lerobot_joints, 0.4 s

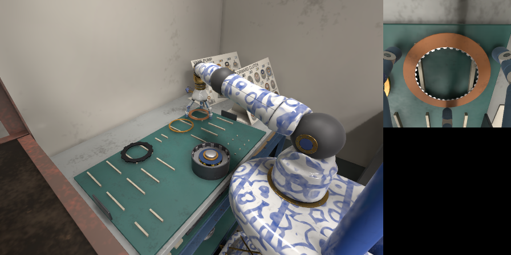R joints 10 80 -56 38 57 78 77, 645 -282 31, 1 0 -100, -49 -87 -1, 139, tips 0 -78 147, 67 39 147, -67 39 147. Torso joints 510. Base. Camera 40 482 562, 55 -63 -54, -76 -65 -1
{"j1.pos": 10.4, "j2.pos": 80.0, "j3.pos": -56.3, "j4.pos": 38.3, "j5.pos": 57.3, "j6.pos": 78.1, "j7.pos": 77.0, "grip.pos": 97, "thumb_x.pos": 0.0, "thumb_y.pos": -77.8, "thumb_z.pos": 146.8, "index_x.pos": 66.8, "index_y.pos": 38.6, "index_z.pos": 147.1, "middle_x.pos": -66.5, "middle_y.pos": 38.6, "middle_z.pos": 146.7, "t1.pos": 509.8, "forward.pos": 0.0, "left.pos": 0.0, "turn_left.pos": 0.0}

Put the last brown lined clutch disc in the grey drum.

{"j1.pos": 10.3, "j2.pos": 80.2, "j3.pos": -56.1, "j4.pos": 38.7, "j5.pos": 57.4, "j6.pos": 77.6, "j7.pos": 76.9, "grip.pos": 92, "thumb_x.pos": 0.0, "thumb_y.pos": -71.8, "thumb_z.pos": 146.8, "index_x.pos": 63.8, "index_y.pos": 36.6, "index_z.pos": 147.1, "middle_x.pos": -62.5, "middle_y.pos": 35.6, "middle_z.pos": 146.7, "t1.pos": 509.8, "forward.pos": -0.1, "left.pos": 0.0, "turn_left.pos": 0.0}
